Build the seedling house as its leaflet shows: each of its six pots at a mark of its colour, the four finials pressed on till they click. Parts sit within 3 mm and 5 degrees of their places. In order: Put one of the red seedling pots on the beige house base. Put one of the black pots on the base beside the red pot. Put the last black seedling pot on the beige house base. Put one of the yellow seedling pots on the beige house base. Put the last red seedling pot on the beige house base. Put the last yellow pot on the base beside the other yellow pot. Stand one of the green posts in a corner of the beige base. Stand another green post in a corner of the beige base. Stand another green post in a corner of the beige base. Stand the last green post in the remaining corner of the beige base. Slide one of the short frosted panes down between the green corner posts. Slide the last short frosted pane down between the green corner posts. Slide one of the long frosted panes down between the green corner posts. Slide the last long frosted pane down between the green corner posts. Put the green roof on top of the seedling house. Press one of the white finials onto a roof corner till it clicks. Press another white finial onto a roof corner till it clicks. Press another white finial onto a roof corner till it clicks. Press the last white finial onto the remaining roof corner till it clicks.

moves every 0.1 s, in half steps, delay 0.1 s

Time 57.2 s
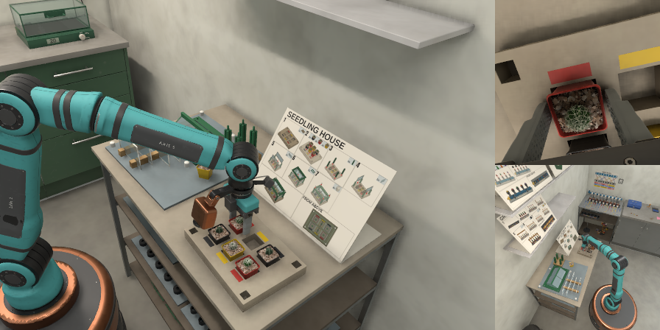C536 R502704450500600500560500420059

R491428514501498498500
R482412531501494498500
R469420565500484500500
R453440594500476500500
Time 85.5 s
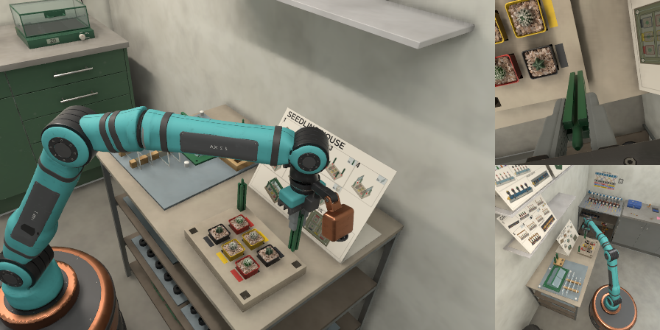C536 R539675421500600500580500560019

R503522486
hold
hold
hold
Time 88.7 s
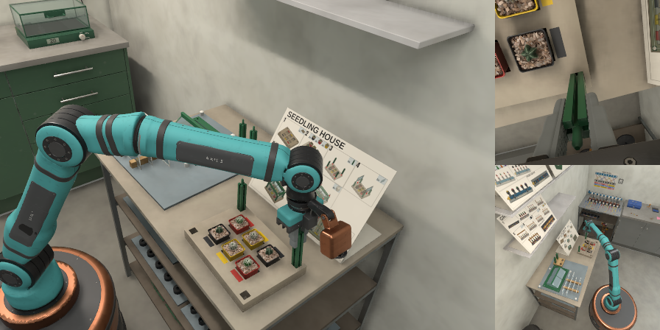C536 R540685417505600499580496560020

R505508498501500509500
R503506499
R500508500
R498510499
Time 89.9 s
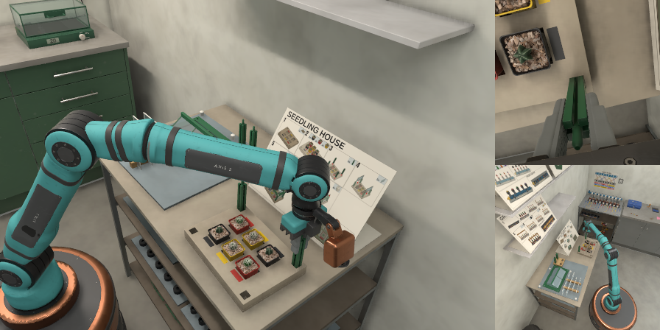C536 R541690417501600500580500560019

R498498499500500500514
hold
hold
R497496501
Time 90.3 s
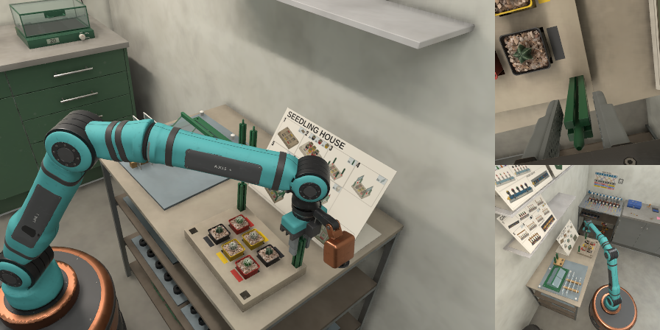C536 R541690417501600500580500560033

hold
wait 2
R497478501
R497454501
R498420499
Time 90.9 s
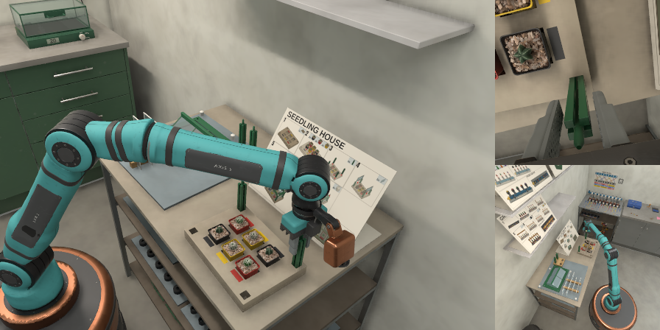C536 R541689417500600500580500560033

R497394503
R489386524
R481394550
R471422585500498500500
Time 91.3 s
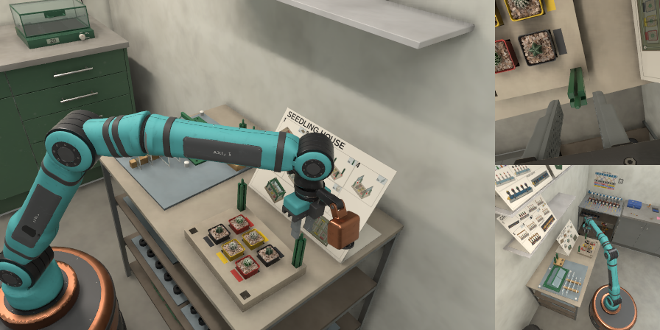C536 R541673419501600500580500560033

R466450611
R461476629
R458488636500498500500
R456494637
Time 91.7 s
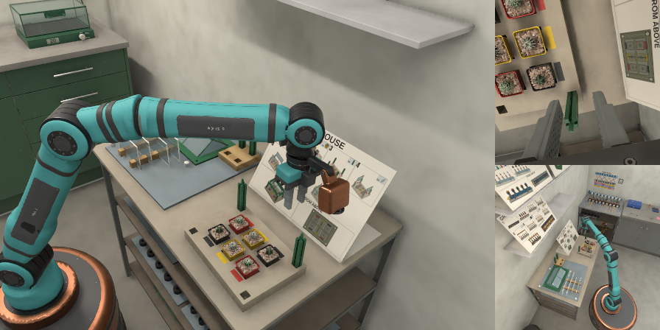C536 R536666436501600499580500560033

R456496637502498501500
R456496637502496501500
R458496638
R458496638
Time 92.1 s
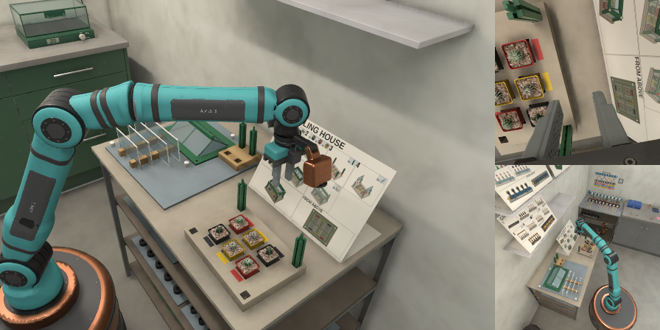C536 R529665458500600500579500562033

R458498638
R458496638500498500500
R456496637
R458496638502496501500
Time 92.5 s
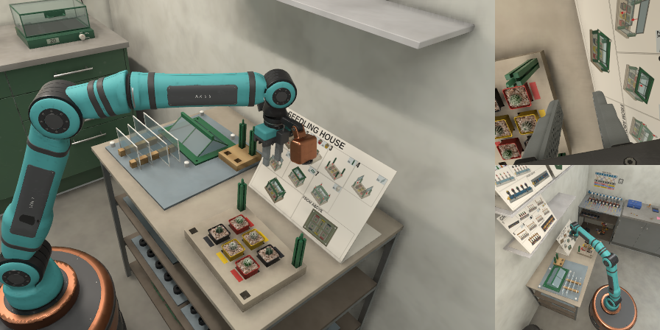C536 R523665481500600499578500562033

R458498638
R458496638
R455496639
R455496639500498500500
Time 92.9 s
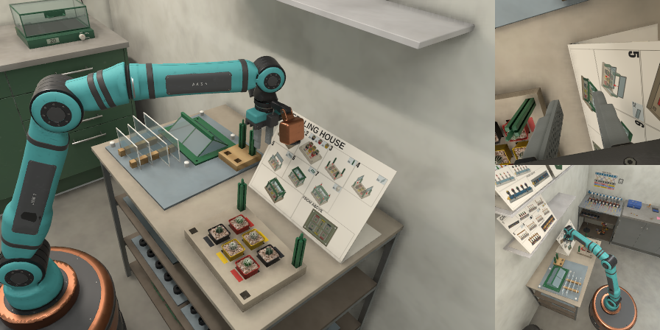C536 R516665503500600500577500564033

R456496637
R458498638502496501500
R458498638
R458500638
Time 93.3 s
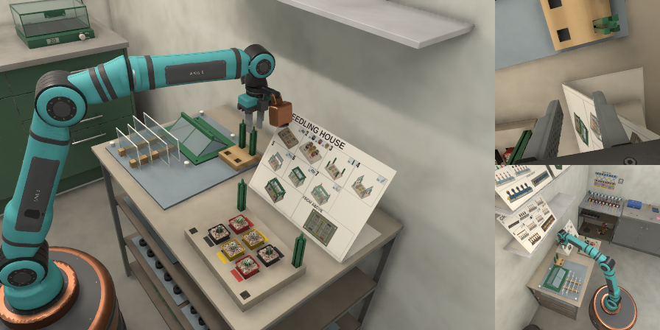C536 R510665525500600499576500565033

R458504636
R459512630500498500500
R463522619
R471532587
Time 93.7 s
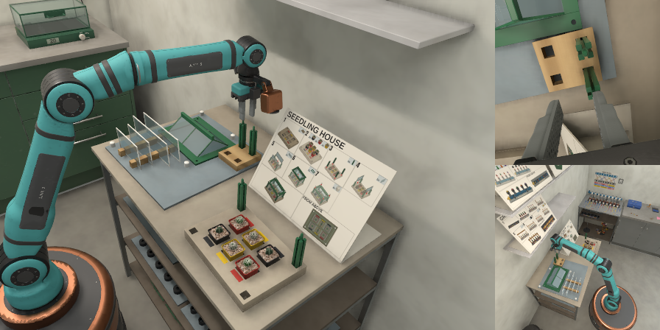C536 R504667547500600499576500565033

R482538553
R490530522
R495514507503500499500
hold
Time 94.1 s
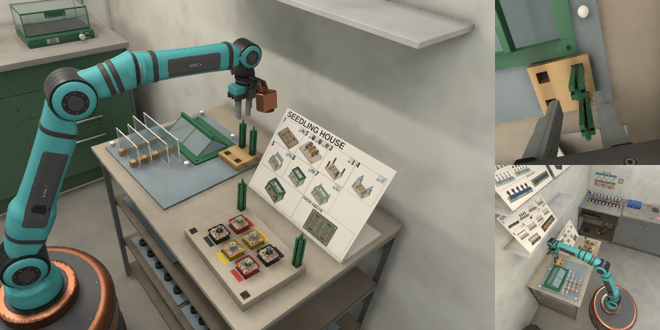C536 R501672556500600499576500566033

hold
hold
R498508499500500500503
R498518499
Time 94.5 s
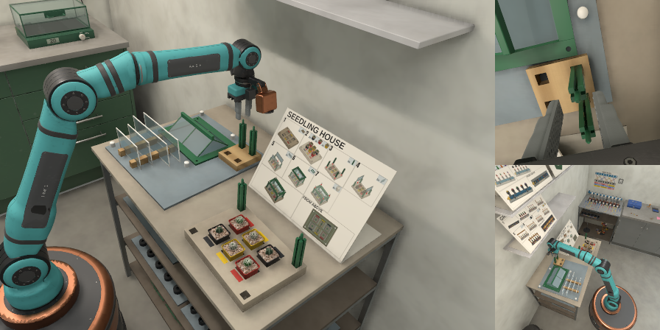C536 R501673556500600500575500566033

R498528499
R498530499
R496532499
R496532499
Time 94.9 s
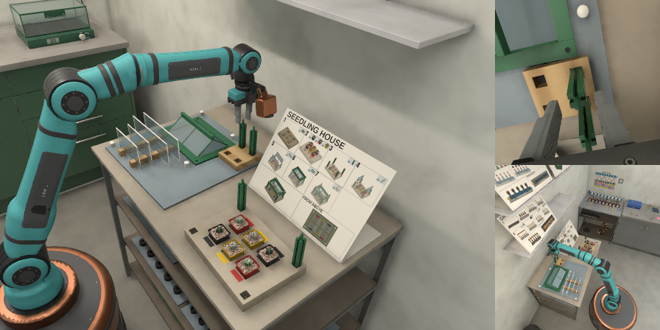C536 R501677556500600500575500566036

R498532499
R497532501
R497532501
R497532501
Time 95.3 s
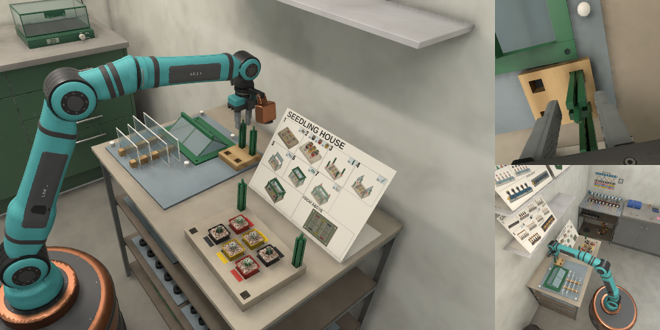C536 R501683556500600500575500566036

R498530499
R496528499
R498518499
hold
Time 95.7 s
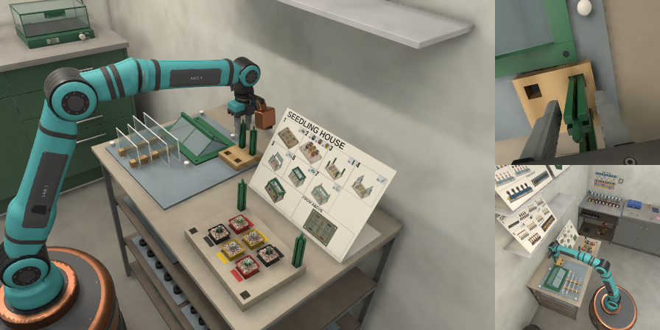C536 R501689556500600500575500566036

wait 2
R496498499
hold
R496498499500500500463
hold
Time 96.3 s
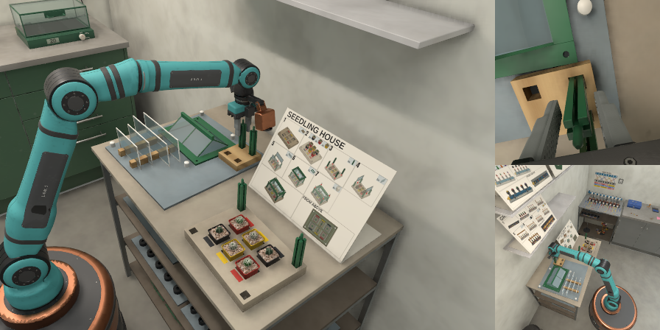C536 R501689556500600500575500566036

hold
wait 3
R497478501
R496458499500498500500
R492430482500494500500
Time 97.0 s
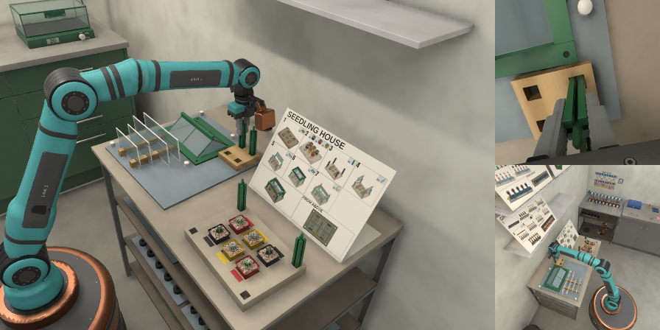C536 R501689556500600500575500566019

R485416460500490500500
R477426427500478500500
R470446401498468499500
R464470388500458500500
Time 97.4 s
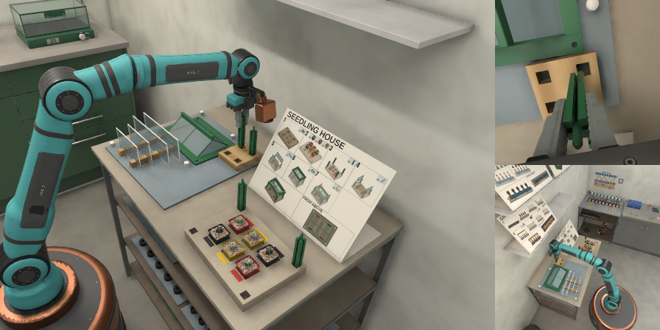C536 R499678551500600500572500569020

R462482381500454500500
R460488380500452500500
R462492381498452499500
R462494381498452499500
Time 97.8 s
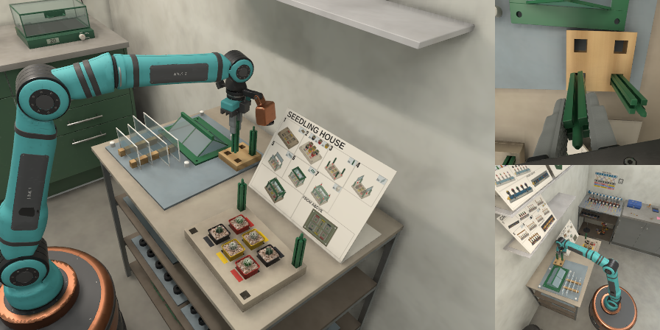C536 R494675532500600501553500585019

R462494381498452499500
R462492381500452500500
R460492380500452500500
R462492381500452500500
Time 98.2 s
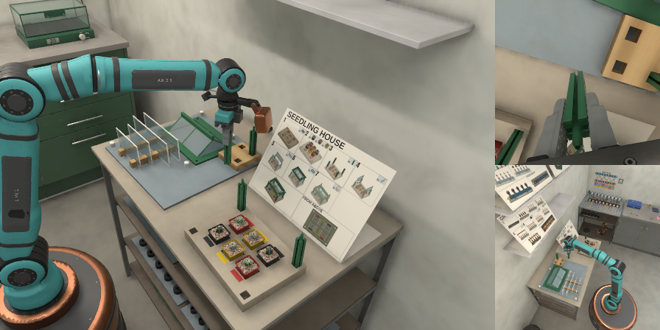C536 R488674513500600500528500596019

R462494381498452499500
R462492381498452499500
R462494381498452499500
R462492381500454500500
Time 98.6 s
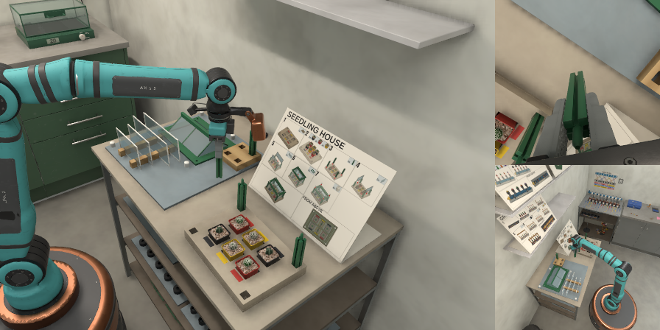C536 R483674494500600500501500600019

R462494381500454500500
R462494381500452500500
R460494380498452499500
R461496378498452499500
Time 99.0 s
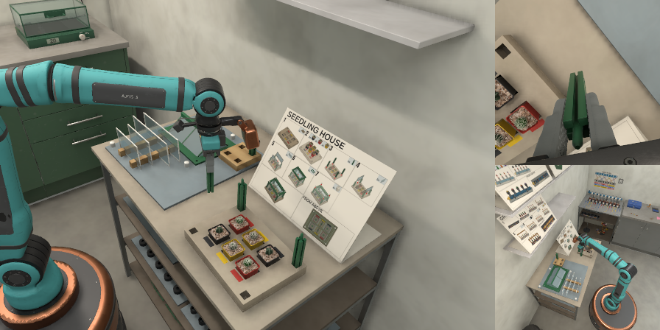C536 R477673475500600501475499597019

R462498381498454499500
R463508383500458500500
R467520391500464500500
R472530416500474500500
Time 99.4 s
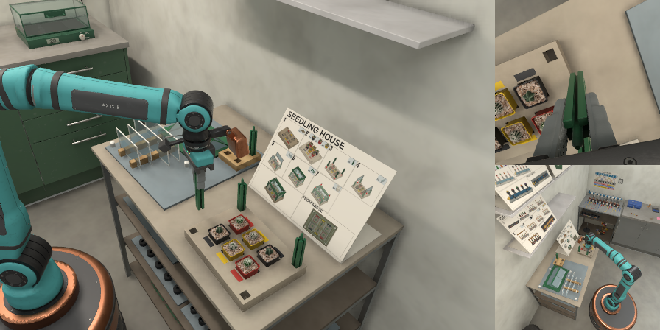C536 R471673455500600501450499587019

R481536448
R490528477
R495516492498498499500
hold
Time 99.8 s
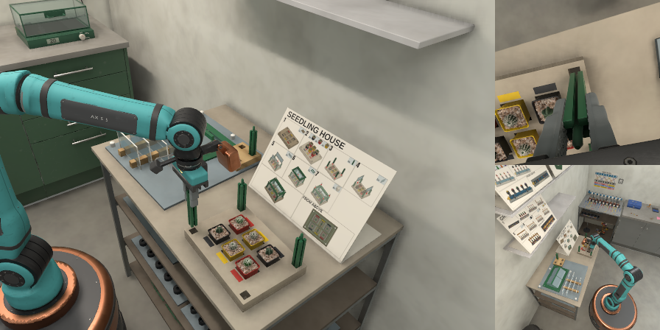C536 R468679444500600501441499581019

hold
hold
hold
R500498500499500502500
R500502500500498504500
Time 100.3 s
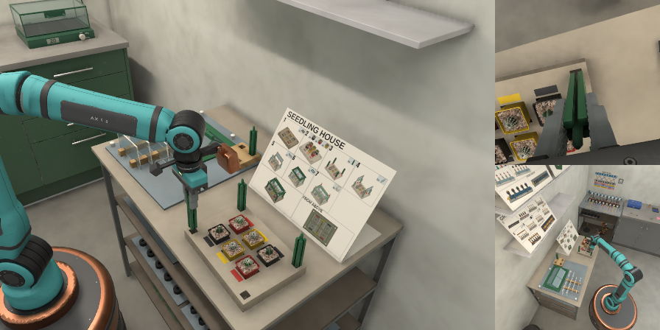C536 R468680444500600500441500580019

R503506499502498507500
R503510499501498509500
R503510497502500511500
R503510499502500511500
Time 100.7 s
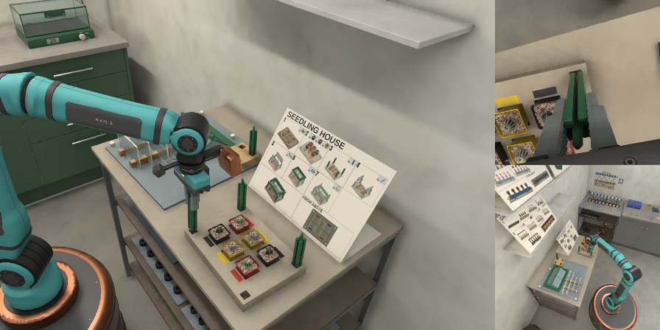C536 R469681444496600501440497580019

R503508499502500511500
R503508499501500509500
R503506499502500507500
R503502499500500504500
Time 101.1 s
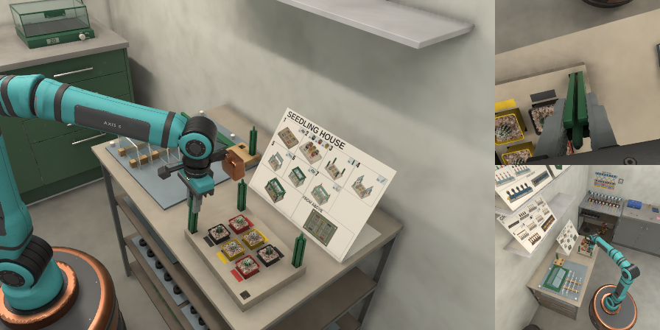C536 R470683444490599501440493580019

R503500499
R504498500
R504498500
R504498500499500497500
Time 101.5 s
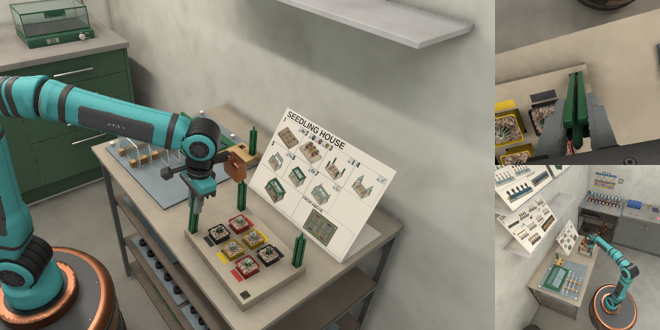C536 R471683444488599502440492580019

R503498499
R500500500500500494500
R496500500499500491500
R493502502500500489500
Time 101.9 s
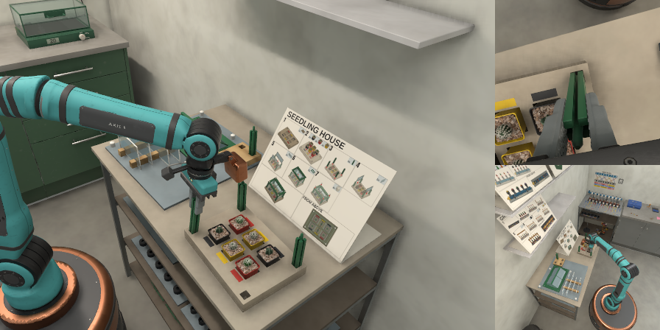C536 R471684444489599501440492580020

R491504501499500487500
R489506502499500487500
R487506501499500487500
R487506501498500489500
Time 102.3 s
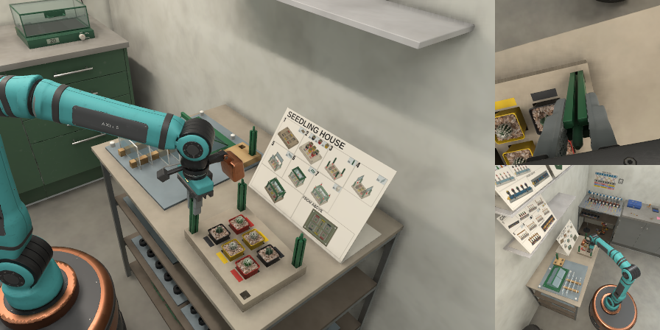C536 R470685444495600501440497580020

R489506500
R491506501500500496500
R494508500
R496510500
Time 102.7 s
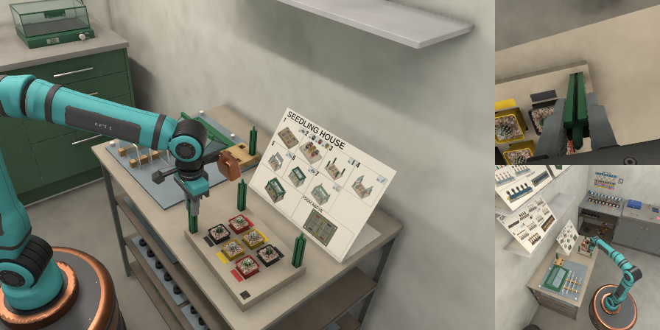C536 R469686444500600500440500580019

R496510500500500500500
R496510500
R496510500
R496510499
